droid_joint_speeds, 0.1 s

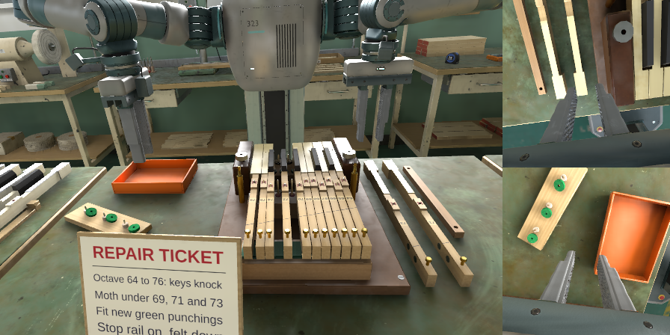R joints 110 50 -111 110 -80 81 -32, 567 -286 106, 0 0 -100, -100 1 0, 35. L joints 104 48 -101 127 -84 83 -103, 480 215 90, 0 0 -100, -1 -100 0, 31. Torso joints 641. Camera 1178 0 372, -89 -8 -45, -6 100 -7

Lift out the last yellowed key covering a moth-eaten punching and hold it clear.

[0.00, 0.00, 0.00, 0.00, 0.00, 0.00, 0.00, 0.72, -0.06, -0.67, 0.12, -0.18, 0.04, -0.05, 0.49, 0.76, 0.001]
